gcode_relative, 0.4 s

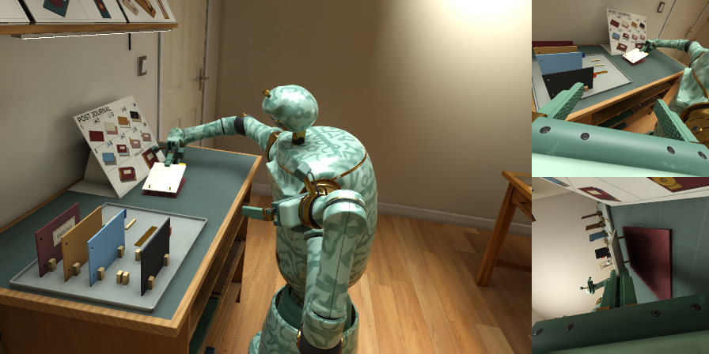R 518 -407 60, 20 95 -24, -6 -24 -97, 3. L 301 307 245, 46 -83 -32, -87 -49 1, 110. Base. Camera 519 1095 632, -23 -90 -37, -97 21 11

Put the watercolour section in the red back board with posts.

T1 G91 G1 X-0.6 Y-0.2 Z-4.4 A0.0 B0.0 C0.0 S0.5
